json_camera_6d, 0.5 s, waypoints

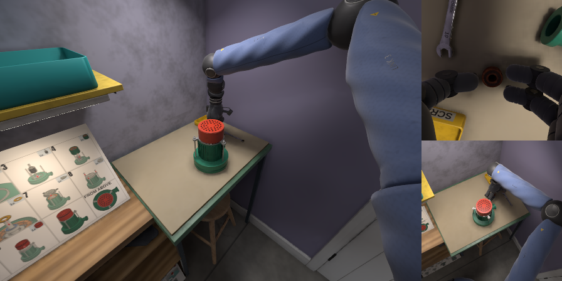R 25 -37 881, 1 80 60, -46 53 -71, 31, tips 0 -28 159, 15 26 160, -15 26 160. Base. Head -8 36. Camera 535, 0 -80 -60
{"arm": {"position": [0.025, -0.037, 0.881], "rotation": [0.889, 0.270, -0.371, -0.459, 0.532, -0.712], "gripper": 0.031, "thumb": [0.000, -0.028, 0.159], "index": [0.015, 0.026, 0.160], "middle": [-0.015, 0.026, 0.160]}, "base": [0.000, 0.000, 0.000], "head": [-0.147, 0.632]}

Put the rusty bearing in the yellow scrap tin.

{"arm": {"position": [0.020, -0.025, 0.894], "rotation": [0.888, 0.271, -0.372, -0.460, 0.532, -0.711], "gripper": 0.031, "thumb": [0.000, -0.028, 0.159], "index": [0.015, 0.026, 0.159], "middle": [-0.015, 0.027, 0.160]}, "base": [0.000, 0.000, 0.000], "head": [-0.145, 0.632]}
